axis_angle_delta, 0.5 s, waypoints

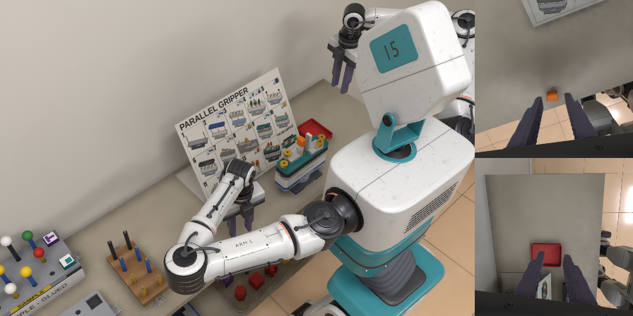R 469 -270 1061, 0 1 -100, -100 8 0, 35. L 291 281 915, 1 -1 -100, -12 -99 1, 41. Base. Camera -320 747 2070, 54 -40 -74, -60 -80 0

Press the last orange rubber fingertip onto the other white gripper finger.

right position: 0.0 0.0 0.0; rotation: -0.99 0.10 0.12 0.1
left position: -0.2 0.4 -1.4; rotation: 0.07 0.00 1.00 0.9
base: 0.0 0.0 0.0
